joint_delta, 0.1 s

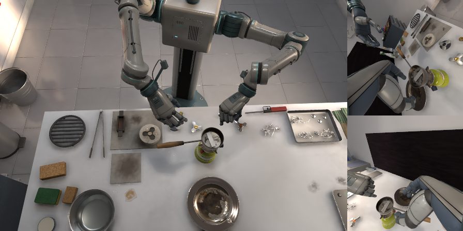R joints 142 3 24 66 46 -58 -3, 617 70 1149, -28 53 -80, 87 50 3, 50, tips 15 15 122, 21 80 123, 4 80 123, -13 81 119, -28 82 106. L joints 115 74 84 109 75 75 128, 554 262 1057, 33 26 -91, -52 85 6, 29, tips 15 -15 122, 16 -80 123, 6 -36 87, -8 -31 78, -18 -32 70. Torso joints 759. Camera 1012 108 1879, -46 -7 -89, -23 97 4

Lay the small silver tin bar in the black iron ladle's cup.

R500500500499500500500501t500500500i500500500m500500500r500499500l500500500 L525530507507508543463501t500500500i500500500m500500500r500500499l500500501
